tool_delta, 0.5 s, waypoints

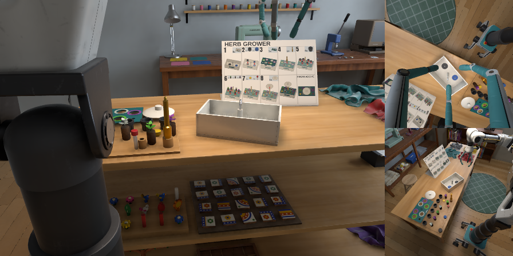R 225 68 753, 0 100 0, -100 0 -3, 63, tips 0 -38 200, 33 19 199, -33 19 199. Base. Camera 408, -1 41 91, 100 2 0

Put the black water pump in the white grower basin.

R500500500500500500500t500500500i500500500m500500500 B486622535
